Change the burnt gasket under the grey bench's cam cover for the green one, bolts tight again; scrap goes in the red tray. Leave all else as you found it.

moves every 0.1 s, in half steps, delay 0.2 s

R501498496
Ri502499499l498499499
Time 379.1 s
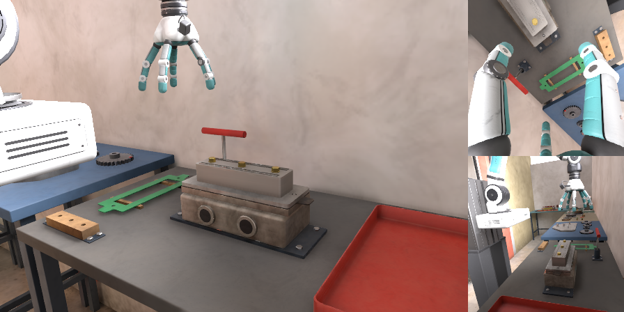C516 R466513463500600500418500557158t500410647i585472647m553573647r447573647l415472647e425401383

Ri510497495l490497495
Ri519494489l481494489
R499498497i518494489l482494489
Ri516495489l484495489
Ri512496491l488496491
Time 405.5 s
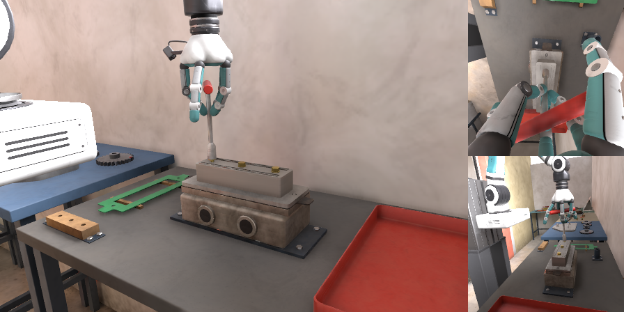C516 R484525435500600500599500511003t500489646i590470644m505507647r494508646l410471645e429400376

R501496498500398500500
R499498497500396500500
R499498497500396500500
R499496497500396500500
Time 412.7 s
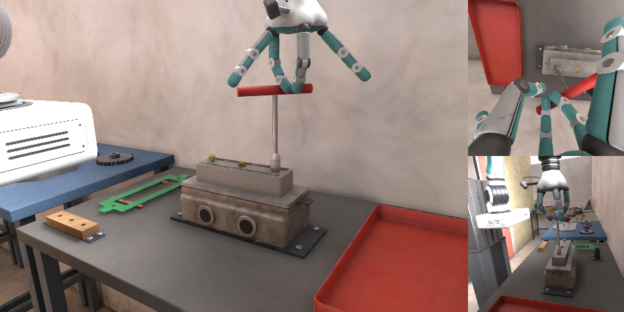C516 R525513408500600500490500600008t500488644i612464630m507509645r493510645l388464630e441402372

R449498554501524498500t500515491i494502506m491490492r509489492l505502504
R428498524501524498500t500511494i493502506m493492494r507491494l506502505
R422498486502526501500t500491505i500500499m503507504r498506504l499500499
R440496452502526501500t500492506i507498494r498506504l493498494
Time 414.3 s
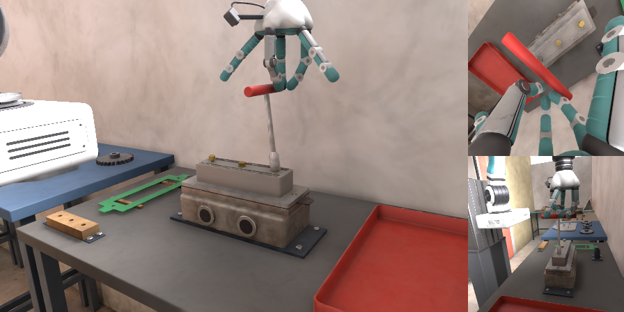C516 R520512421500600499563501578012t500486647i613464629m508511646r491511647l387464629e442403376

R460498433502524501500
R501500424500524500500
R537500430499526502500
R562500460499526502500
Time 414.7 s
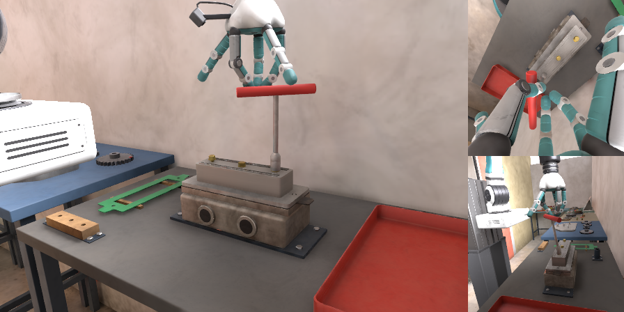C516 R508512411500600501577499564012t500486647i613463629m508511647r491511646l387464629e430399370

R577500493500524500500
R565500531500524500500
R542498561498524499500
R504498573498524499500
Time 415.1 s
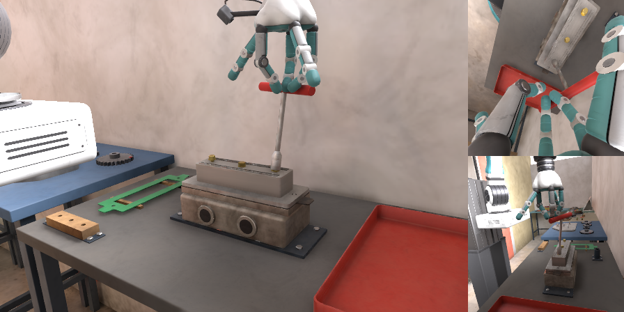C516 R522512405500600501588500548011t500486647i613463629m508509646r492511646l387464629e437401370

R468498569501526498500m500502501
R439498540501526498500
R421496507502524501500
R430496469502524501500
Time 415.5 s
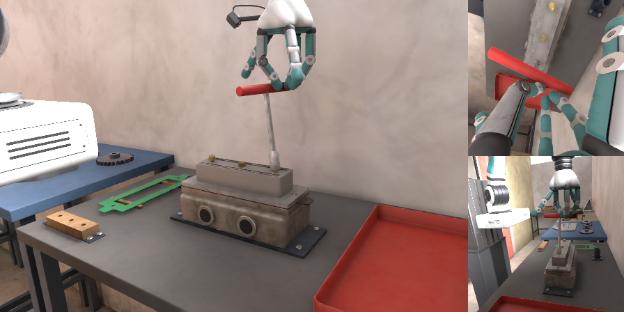C516 R521512420500600500595500530011t500486647i613463629m508511647r492511646l387464629e442403376

R451498439500524500500
R490500425500526500500
R527500427500526500500
R557500450499524502500
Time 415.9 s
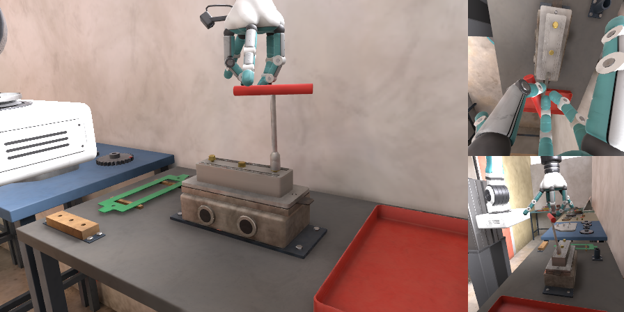C516 R508512412500600500599500512012t500486647i613463629m508512647r492511646l387464629e431399370

R575500484499524502500
R570500524500524500500
R551498556500526500500
R513498572500526500500m501501500
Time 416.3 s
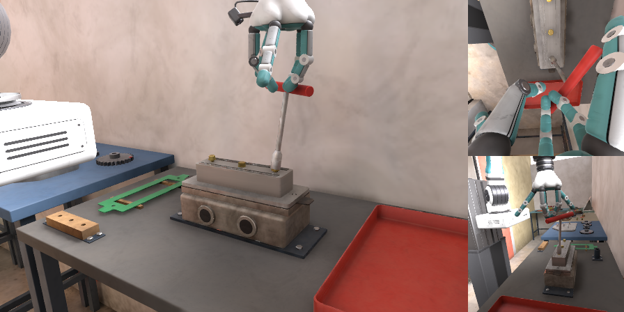C516 R521511405500600500600500492011t500486647i613463629m507510646r492511646l387464629e436401370

R477498572499524497500
R443498548501524498500
R424496518503524499500
R428496477500524500500
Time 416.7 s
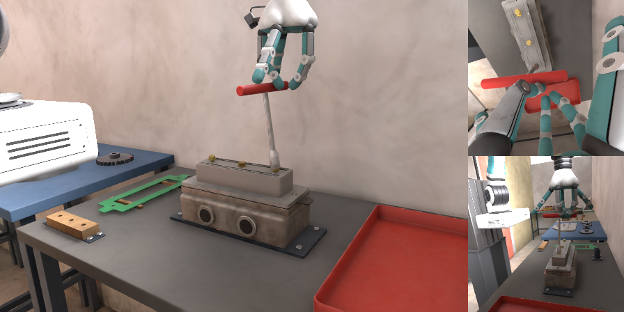C516 R522512420500600500596500473012t500486647i613463629m508511646r492511646l387464629e443403376

R443498444500526500500
R475498432502526501500
R503498436501524503500
R522500448499524502500
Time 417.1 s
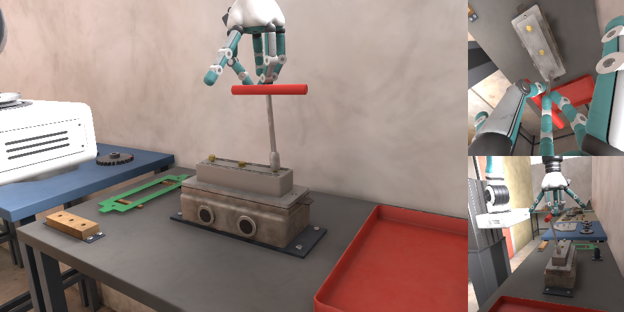C516 R508511414501600500589499455012t500486647i613463629m509511646r495512646l387464629e431399370

R531500464498526499500
R528500480498524499500
R520500490500524500500
R513500494500516500500m500502501
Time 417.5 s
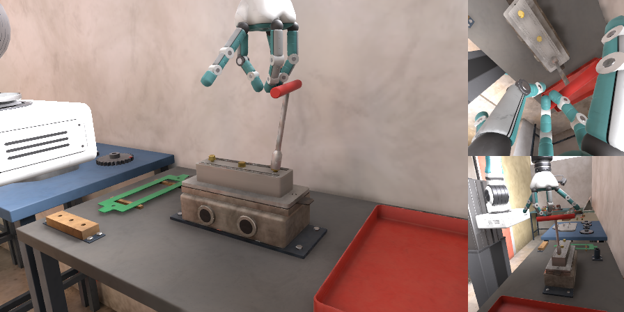C516 R513511404500600500579500439011t500486647i613463629m508510646r492511646l387464629e431399368

R503498497500506500500
hold
Rm500501501
hold
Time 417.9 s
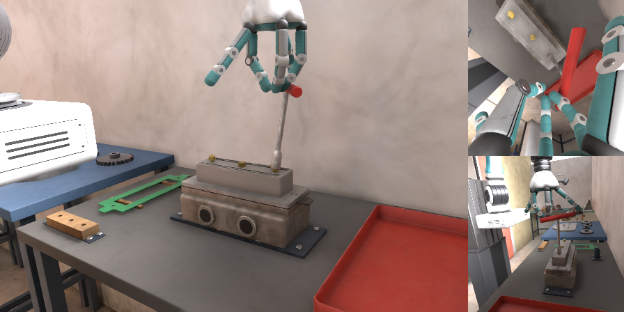C516 R515511403500600500573500431012t500486647i613463629m508511646r492511646l387464629e433399368

hold
R500500500m501501501
R500502500
hold
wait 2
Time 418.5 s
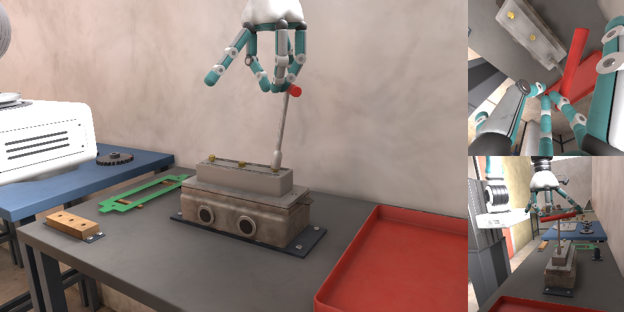C516 R515511403500600500573500432012t500486647i613463629m508511647r492511646l387464629e433400368

R482496504t500498500m503503500r499503500
R467492510t500494500m505506500r497505500
R471482511t500491499m506508499r495508500
R486474510500494500500t500490500m506508500r493509501
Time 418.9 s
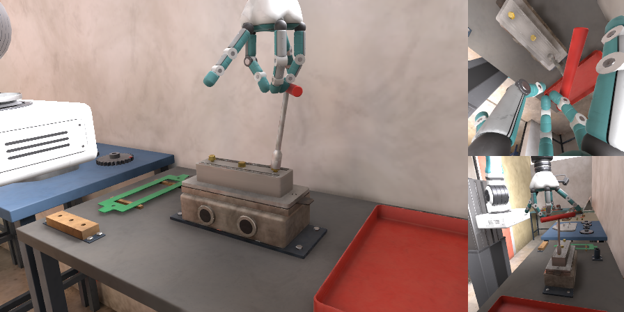C516 R514511404500600500573500432013t500485647i613463629m509512647r491511646l387464629e432399368

R512478515500468500500t500490500m506508500r493509500
R535486521500440500500t500493500
R547492523499422502500r497504500
R549500523500416500500
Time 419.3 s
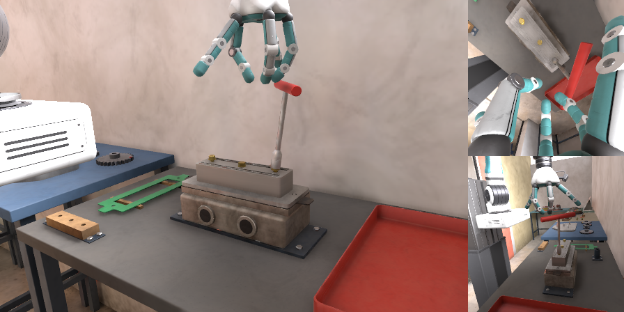C516 R511507407501600500580500440035t500474647i613463629m515521647r485520647l387464629e429399367

R542516519500428500500
R527528514500446500500
R504528506500470500500
R484520499
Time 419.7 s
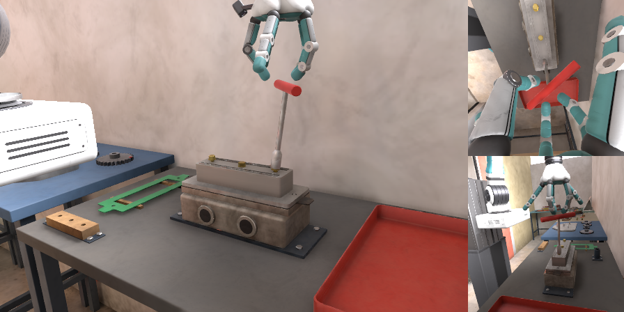C516 R521508412500600500600500494043t500470646i613463629m517524647r482524646l387464629e438401372

R472510495503500499500
R470504496
R473502497
R478508497
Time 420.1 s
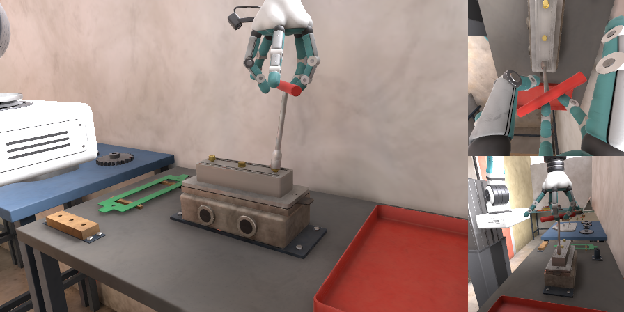C516 R519513413500600500600500507044t500470646i613463629m518524647r482524647l387464629e439402373

R490524499
R503538499
R509550499
R511552499
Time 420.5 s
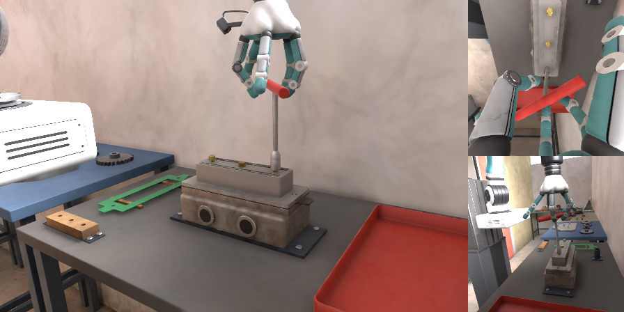C516 R515516412500600501600500507044t500470646i613463629m518524647r482524647l387464629e437401372

R507532498
R501508498
hold
hold
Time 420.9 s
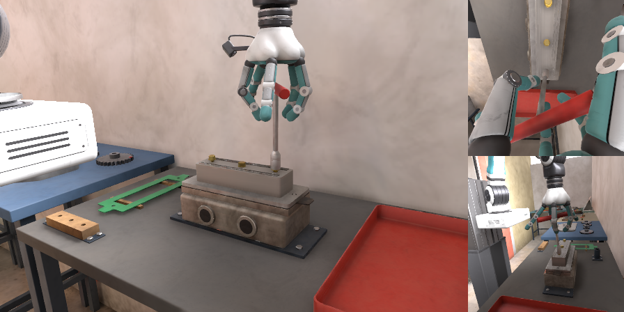C516 R517525413500600500600500507044t500470646i613463629m518524647r482524647l387464629e443403375

hold
hold
R499500489506500500500t500502500m499498500r501498500
R500500483513500500500t500504500m497496500r503496500
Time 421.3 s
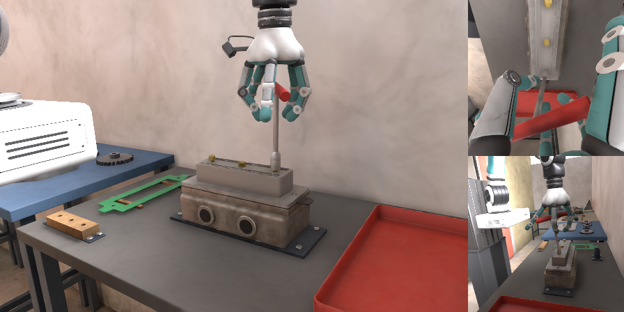C516 R517525413500600500600500507044t500470646i613463629m518524647r482524647l387464629e443403375

R500498487510500501500t500504500m497496500
Rt500504500m497496500r503496500
R499498497t500504500m497496500r503496500
Rt500504500m497496500r503496500
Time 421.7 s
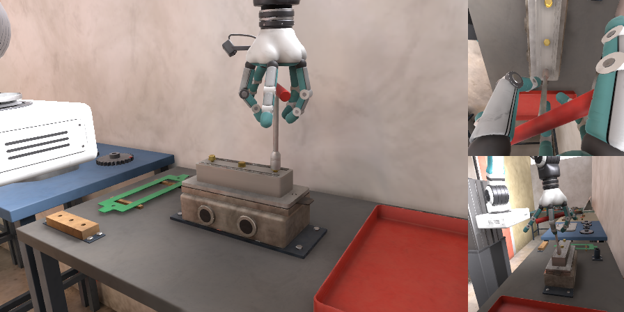C516 R517526411499600507600500507037t500474646i613463629m516521647r484521647l387464629e442403373

Rt500504500m497496500r503496500
Rt500504500m497495500r503496500
Rt500504500m497495500r503496500
Rt500504501m496495500r503496500
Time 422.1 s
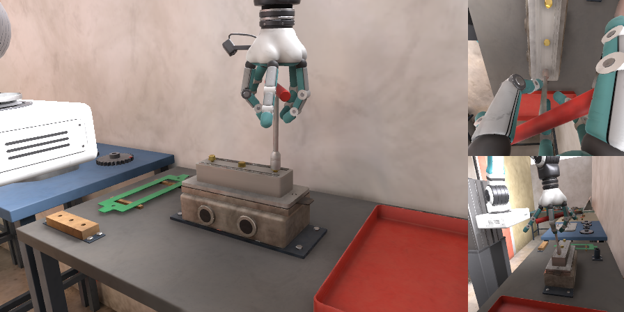C516 R517525411499600507600500507027t500478646i613463629m512517647r487517647l387464629e442403373

Rt500504500m496495499r503495499
Rt500505500m496495500r504495500
Rt500506500m496495500r503496500
Rt500505500m497496500r503496500
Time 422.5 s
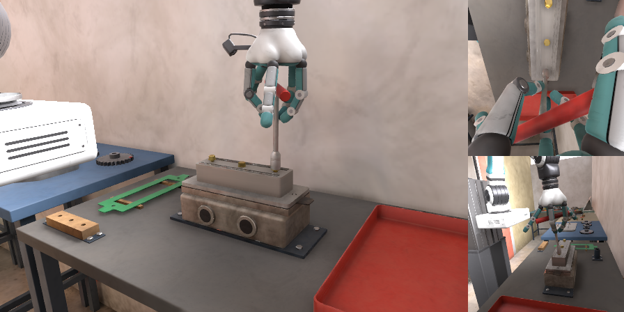C516 R517525411499600507600500507015t500483647i613463629m509511647r491513647l387464629e442403373

Rt500505500m495494502r504495500
Rt500504497i499500501m495494498r504496497
Rt500512492i495501504m492489490r508490492l503501502
Rt500519486i494502505m488485483r512484486l506502505
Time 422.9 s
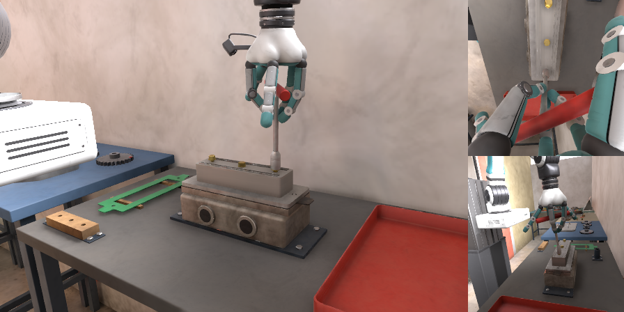C516 R517525411499600507600500507007t500488648i613463629m506508649r493510648l387464629e442403373

Rt500516490i494502505m491490489r510488490l506502505
Rt500514491i494502505m492492492r508489491l506502505
Ri494502505m492493493r508488491l506502505
Ri494502504l506502505
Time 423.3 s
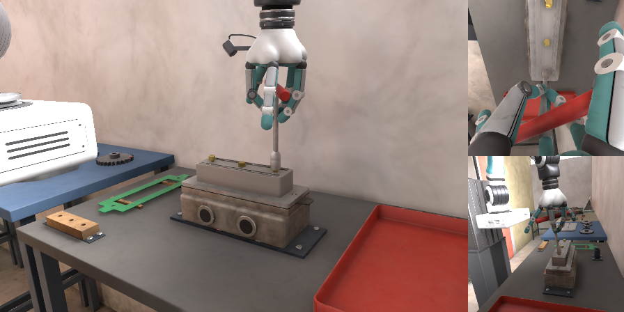C516 R517526411499600507600500507003t500489646i607465634m505505647r494509647l393465634e442403373

Ri494502504l506502504
Ri494502504m492493494l507502504
Ri493502504r509487490l505501503
R499494497i493502504m492494494l506502504
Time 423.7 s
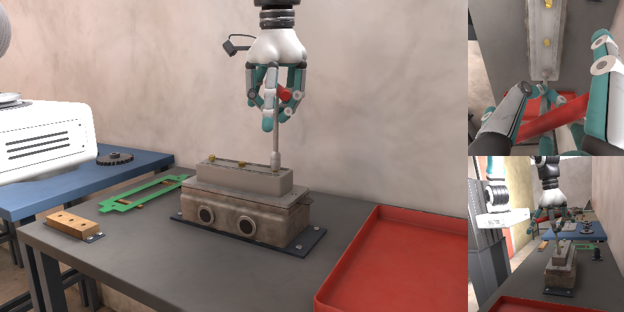C516 R517526411499600507600500507004t500490646i601467638m506506646r493509647l399467639e442403373

Ri493502504r509486490l506502503
hold
Ri496501502m492495495l502500501
Rl503501501
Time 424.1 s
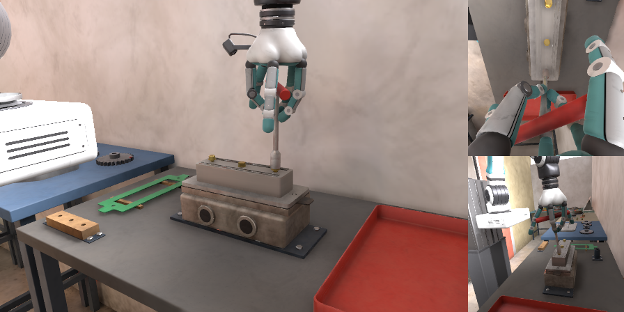C516 R517525411499600507600500507004t500490646i593470643m506506646r493509647l406470643e442403373

Rt500507496i499500500m496497498r505493495l501500501
Rt500499500i502500499m500499500r500499500l500501500
Rm500500499r499500500l499500499
Rm500501500r500500499
Rt500500499m501501499r500501499
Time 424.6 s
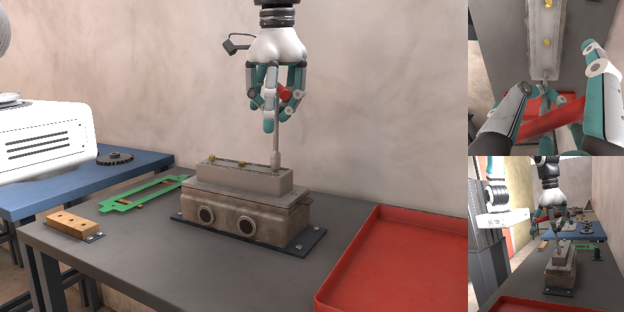C516 R517525411499600507600500507005t500489646i590471645m506506647r493510647l409471645e442403373

Rt500499499m501502500r500501499
Rt500495500i501499499m503504500r497504500l498499499
Rt500491500i510496494m506509500r495507499l488496494
Rt500489501i513496492m507511500r494508500l485495491
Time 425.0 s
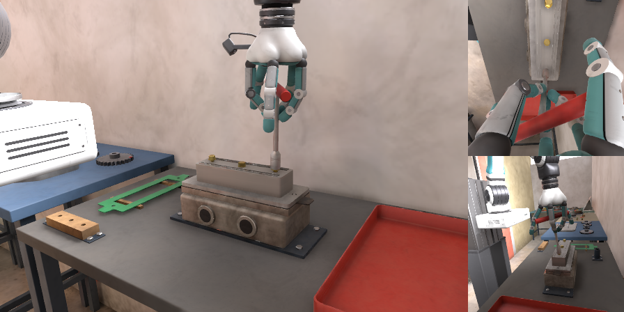C516 R517525411499600507600500507009t500487646i591471644m507507646r492511647l409471644e442403373

Rt500490500i513496492m506511500r495508500l487496491
Rt500495501i511497492l494498495
Ri509497493r498503500l495498496
hold
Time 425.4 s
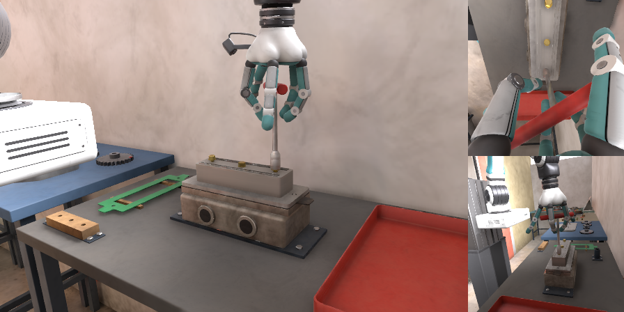C516 R517525411499600507600500507032t500475646i604466636m514518646r486519646l397467637e442403373

Ri504499497l495498496
Rl496499496
Rl496499496
hold
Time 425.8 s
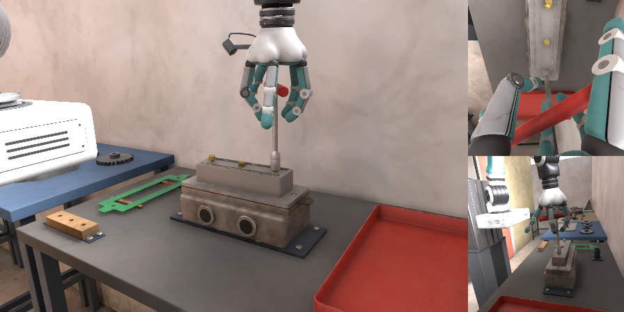C516 R517525411499600507600500507036t500474647i612464630m515521646r485521646l392465634e442403373

Ri501499499l495498495
hold
R498500499
Rl498499498
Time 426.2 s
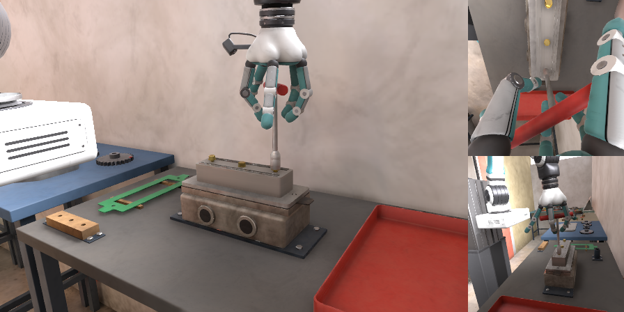C516 R517525411499600507600500507036t500474647i612463630m515521646r485521646l392465633e442403373

Rl498499498
hold
hold
Rl496499496
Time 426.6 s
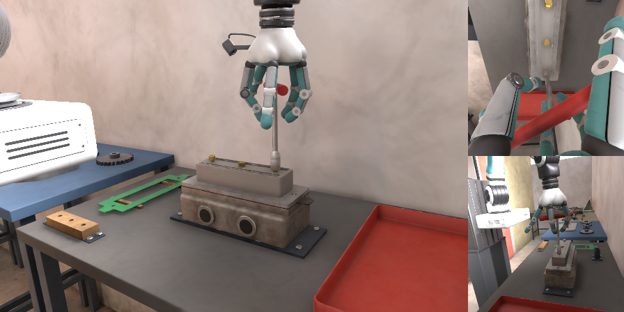C516 R517525411499600507600500507036t500474647i613463629m515521646r485521646l392465633e442403373

R500498500498500499500t500504499m499498500r501498500l495499496
R500498506490500499500t500506499m498497500r502496500
R499498510488500498500t500505500
Rt500504500m497497500r503496500l497499497
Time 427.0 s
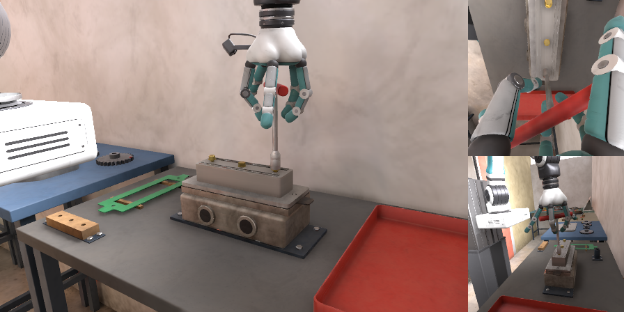C516 R517525411499600505600500507034t500476646i613463629m515520646r485521646l391465633e442403373

R498498499498500499500t500504500m497497500r503497500
Rt500505500m497496500r503497500
Rt500504500m498496500r503496500
Rt500504500m498496500r503496500
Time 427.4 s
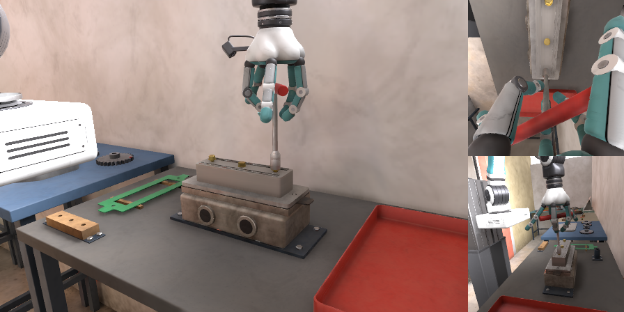C516 R517525412500600500600500507023t500482646i613463629m512517646r488516646l389464631e443403375

Rt500505500m497496500r503496500
Rm497496500r503496500
Rt500505500m497496500r503496500
Rt500505500m497496500r503496500
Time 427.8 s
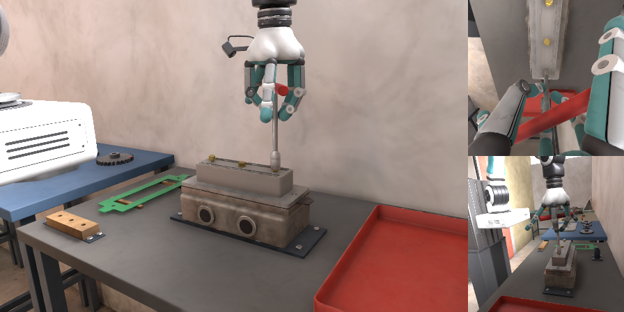C516 R517525412500600500600500507013t500488647i613463629m509512647r491512647l389464631e443403375

Rt500499500m499499500r503495500
Rt500503498m498497498r502497498
Rt500512492i498501502m493491493r506492493l500499500
Rt500520488i495502505m490486490r509488490l503501503
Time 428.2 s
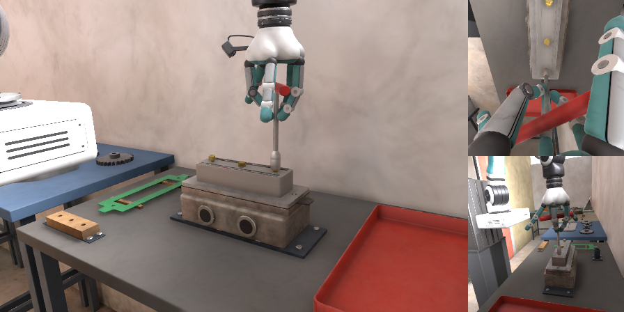C516 R517525412500600500600500507008t500489647i613463629m508510648r493509648l389464631e443403375

Rt500516490i493503506m491489492r508490492l506502505
Ri493502506l508503506
Ri494502505m491488491l506502505
R498498499500488500500i494502505l506502504
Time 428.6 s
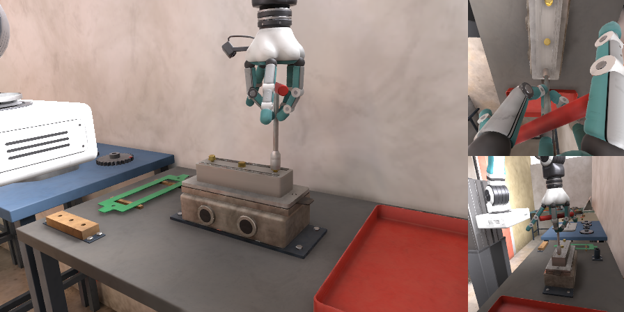C516 R517525412500600500600500507005t500491646i606466635m507510647r494508646l395466636e443403375

R498498499500462500500l506502504
R500498500500436500500
R500498500500416500500t500515490m492487491r509490492l505502503
R498498499500404500500t500517489i499500501m491485490r510489491l505502503
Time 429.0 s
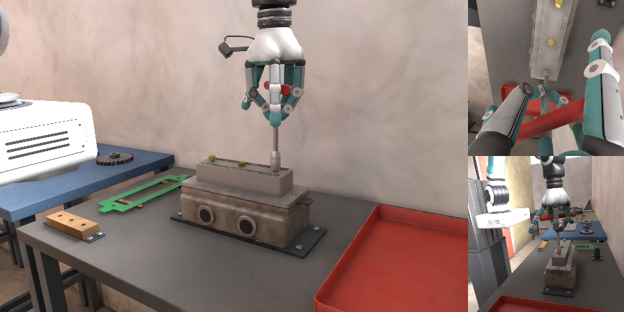C516 R517525412500600500596500526005t500491646i601467639m507510647r493508646l401468640e443403375

R498498499500400500500t500519487m490484488r512487489
R498498499500400500500t500520486m489483487r512486488l504501502
R498498499500402500500
R496498499500402500500
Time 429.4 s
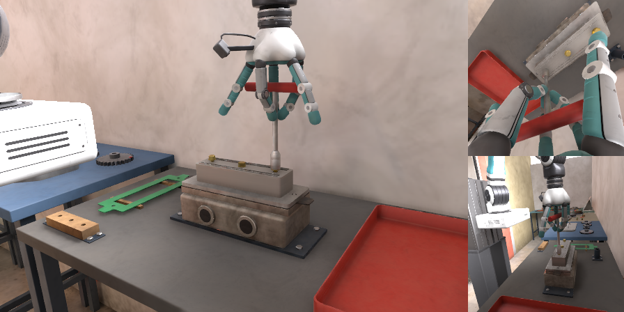C516 R517525413500600500555500584004t500491646i599468641m507510646r494508646l406470643e443403375

R497498497500406500500r512487489l502501501
R499496497500422500500
R499490497500454500500
R498480499500482500500
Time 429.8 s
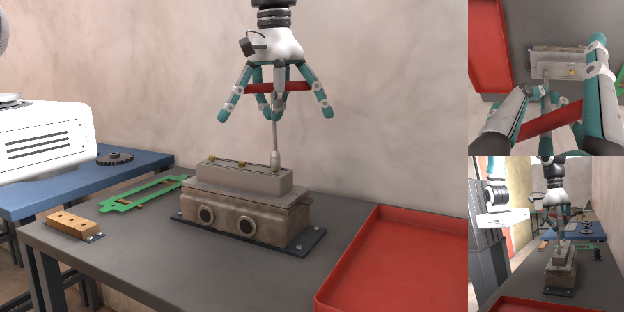C516 R516525413500600500486500599004t500492646i598468641m507510646r494508646l408470644e443403375

R496470501501498498500l502500501
R485470507501520498500
R465482522500554500500
R451494532499578502500
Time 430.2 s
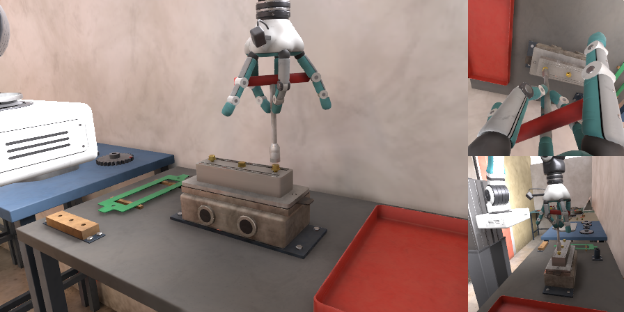C516 R516521413500600500475500597004t500492646i598468641m507510646r494508646l410471645e441402374

R447498537500586500500
R450504534502580501500
R459514526502566501500
R471516515500546500500
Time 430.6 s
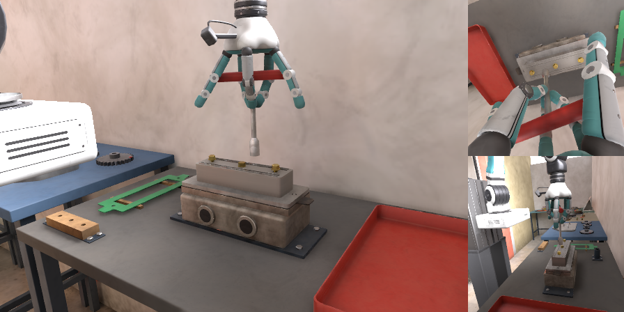C516 R504520422500600500538500593004t500492646i598468641m507510646r494508646l411471645e434401374

R487508506500522500500
hold
hold
hold
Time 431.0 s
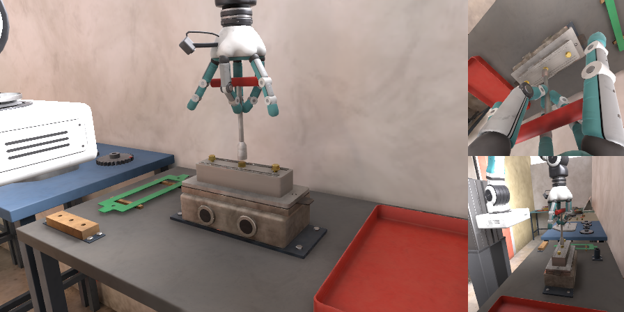C516 R501523424500600500556500583004t500492646i598468641m507510646r494508646l411471645e434401375

R499504496504496501500
R498512495504490501500m489483487r513488489
R498514495502480501500
R499512497502472501500
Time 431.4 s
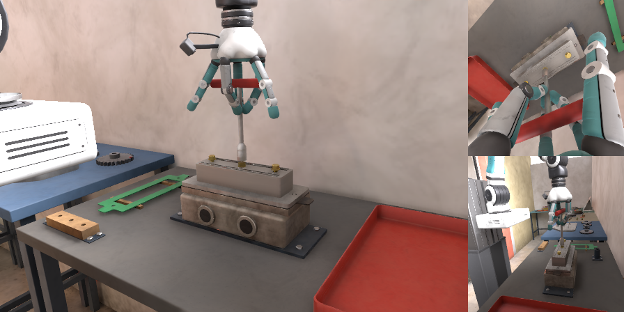C516 R501524424500600501555499584004t500492646i598468641m507510646r494508646l411471645e434401375

R501506498500482500500
R499500497500494500500
hold
hold
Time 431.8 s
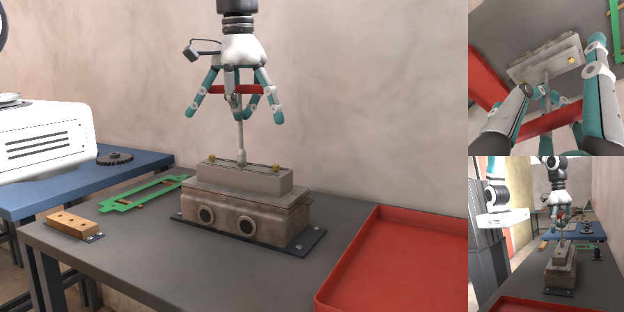C516 R501526424499600502542499591004t500492646i598468641m507510646r494508646l411471645e436401376

R499504496498504499500t500515491m492486491r510490492
R498508495498508499500t500505497i501500500m497495497r503497497
R496510492498510499500t500499500m500501500r500501500
R495516490498508499500r500501500
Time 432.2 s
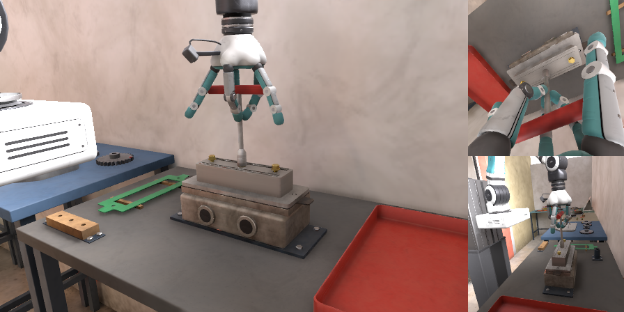C516 R500527423500600501544499590004t500491646i598468641m507509647r494508646l411470645e436401376

R493520489498498499500t500499500m500501500r500501500
R493518489500488500500i499500501r500501500
R491518489500480500500t500497500m501501499r499501499
R491518489499474502500t500492500i504498497m503504498r497504498l495499497
